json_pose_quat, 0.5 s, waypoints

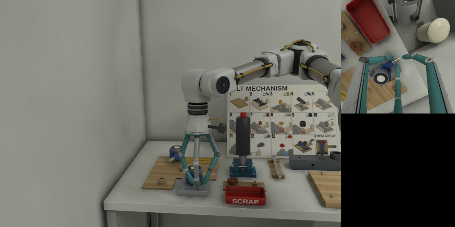R 517 -184 838, -3 8 -100, 61 79 4, 29, tips 0 -21 199, 19 11 199, -18 10 199. Base. Camera 64 679 1277, 52 -82 -23, -85 -52 -3
{"arm": {"position": [0.517, -0.184, 0.838], "rotation": [0.025, -0.321, -0.946, -0.032], "gripper": 0.029, "thumb": [0.000, -0.021, 0.199], "index": [0.019, 0.011, 0.199], "middle": [-0.018, 0.010, 0.199]}, "base": [0.000, 0.000, 0.000]}

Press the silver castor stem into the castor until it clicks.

{"arm": {"position": [0.543, -0.188, 0.929], "rotation": [0.024, -0.321, -0.946, -0.031], "gripper": 0.030}}
